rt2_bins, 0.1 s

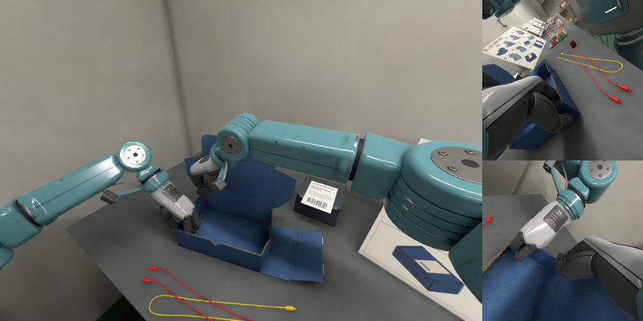R 598 145 903, 14 -7 -99, 40 92 -1, 0, tips 35 65 102, 21 42 64, 5 40 64. L 519 202 831, -3 0 -100, 19 98 -1, 3, tips 15 -34 123, 21 -52 124, 4 -52 123. Base. Head 8 31. Camera 218 11 1245, 85 12 -52, 13 -99 0

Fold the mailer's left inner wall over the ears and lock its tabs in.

0 131 138 124 128 128 128 255 128 128 128 128 128 128 128 128 128 128 128 128 128 128 128 254 128 128 128 128 128 128 128 128 128 128 128 128 128 128
